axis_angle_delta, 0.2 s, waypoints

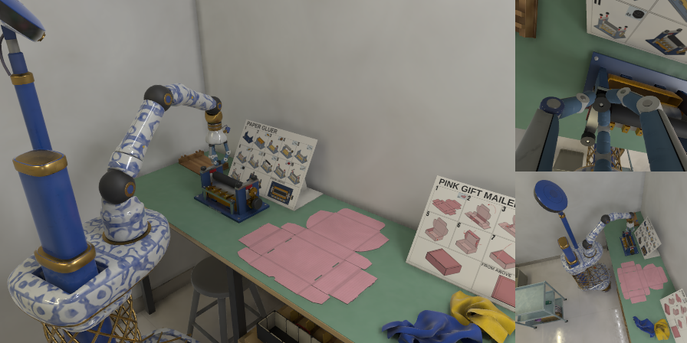R 625 37 149, -1 1 -100, -47 -88 0, 18, tips 0 -17 146, 16 7 146, -12 12 146. Base. Camera -745 -1068 915, 75 50 -43, 53 -85 -6

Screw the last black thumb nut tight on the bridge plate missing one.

position: 0.1 -0.2 0.2; rotation: -0.03 -0.02 -1.00 9.2; gripper: 0.4; thumb: 0.0 2.1 -1.2; index: -2.6 -0.9 -1.6; middle: 1.9 -2.4 -1.8
base: 0.0 0.0 0.0
